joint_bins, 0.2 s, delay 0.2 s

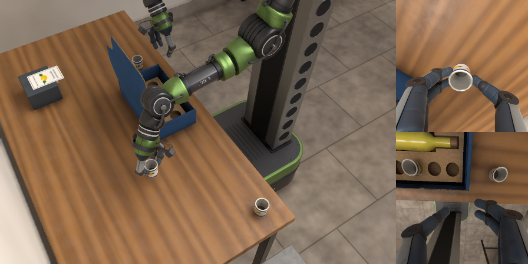R joints -5 -11 111 41 -99 95, 380 -120 151, -1 0 -100, 13 -99 0, 45, tips 0 -32 146, 12 31 146, -12 31 146. L joints 0 19 64 -25 -50 -140, 637 256 86, 0 0 -100, 87 50 0, 31, tips 0 24 144, 12 -24 146, -12 -25 146. Torso joints 787. Base. Camera 857 865 1099, -32 -51 -80, -85 53 1

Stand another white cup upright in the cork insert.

127 126 129 121 125 102 122 128 122 128 128 134 128 128 134 128 130 125 141 140 111 105 33 128 128 128 128 128 128 128 128 128 128 128 128 128
